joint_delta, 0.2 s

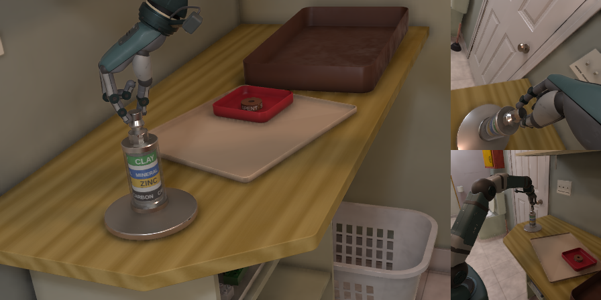R joints -17 36 63 44 0, 723 221 189, 0 0 -100, 95 30 0, 0, tips 2 35 125, 25 56 126, 6 44 77. Torso joints 530. Base. Camera 374 1158 565, 20 -89 -42, -98 -17 -10

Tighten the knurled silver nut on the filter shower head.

R501499501500499500t513506498i494493496m500500499 B500500500
